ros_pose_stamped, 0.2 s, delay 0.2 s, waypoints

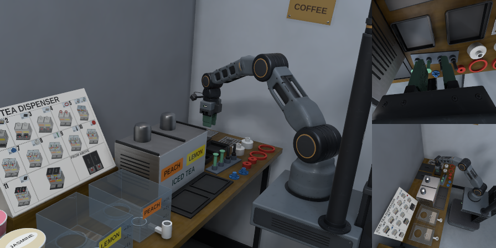R 574 -227 172, -1 0 -100, 0 -100 0, 28. Base. Camera -197 1230 733, 49 -81 -33, -84 -54 6
pose: {position: {x: 0.5738, y: -0.2272, z: 0.1719}, orientation: {x: 1.000, y: 0.000, z: -0.003, w: 0.002}}
gripper: {position: 0.0282}
base: {forward: 0.0000, left: 0.0000, turn_left: 0.000}

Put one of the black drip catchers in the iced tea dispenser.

pose: {position: {x: 0.5852, y: -0.2228, z: 0.0742}, orientation: {x: 1.000, y: 0.000, z: 0.000, w: 0.000}}
